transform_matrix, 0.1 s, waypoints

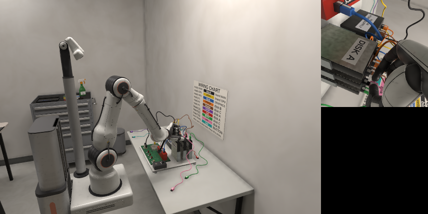R 638 241 183, 93 -4 -36, 4 100 -2, 0, tips 23 49 156, 26 78 158, 9 64 88, -14 62 79, -32 60 71. Base. Camera 33 -931 814, 33 90 -29, 94 -34 -1
matrix: -0.359 0.039 0.932 0.638 -0.006 0.999 -0.044 0.241 -0.933 -0.022 -0.359 0.183; gripper: 0.000; thumb: 0.023 0.049 0.156; index: 0.026 0.078 0.158; middle: 0.009 0.064 0.088; ring: -0.014 0.062 0.079; little: -0.032 0.060 0.071
base: 0.000 0.000 0.000

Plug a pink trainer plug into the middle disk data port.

matrix: -0.369 0.040 0.929 0.638 -0.004 0.999 -0.044 0.241 -0.929 -0.020 -0.368 0.183; thumb: 0.026 0.064 0.149; index: 0.028 0.065 0.151; middle: 0.009 0.064 0.089; ring: -0.015 0.061 0.079; little: -0.031 0.060 0.071
base: -0.001 0.000 0.000
